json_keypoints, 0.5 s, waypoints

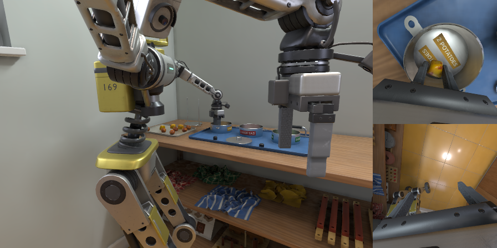R 376 -413 212, 0 0 -100, 0 -100 0, 110. L 285 577 22, 0 0 -100, 40 -92 0, 35. Base. Camera 239 -756 332, -10 97 -20, 99 10 -4
{"right": {"points": [376.1, -413.1, 332.0, 376.1, -348.1, 212.0, 376.1, -478.1, 212.0]}, "left": {"points": [285.5, 576.8, 142.3, 296.4, 551.4, 22.4, 274.5, 601.8, 22.2]}, "base": [0.0, 0.0, 0.000]}

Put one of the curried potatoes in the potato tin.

{"right": {"points": [376.1, -413.2, 332.0, 376.1, -348.2, 212.0, 376.1, -478.2, 212.0]}, "left": {"points": [285.9, 576.5, 157.1, 298.5, 548.0, 37.2, 273.3, 604.6, 37.1]}, "base": [-0.3, -0.1, 0.000]}
